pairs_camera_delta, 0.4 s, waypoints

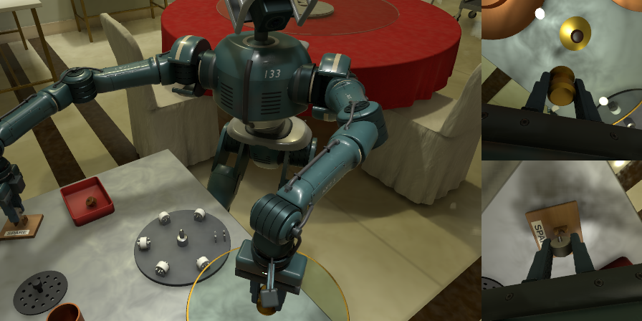R -590 138 983, -1 80 60, -11 -60 79, 27. L 49 253 683, -1 80 60, -94 -21 26, 34. Base. Camera 1491, 0 -80 -60

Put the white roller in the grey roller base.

R: position x=+60 y=-26 z=-32 rotation rx=-0.1 ry=-0.1 rz=-0.7 grip=-13 | L: position x=+0 y=-5 z=-3 rotation rx=+0.2 ry=-0.2 rz=-0.1 grip=-16 | base forward=+0 left=+0 turn_left=+0.1
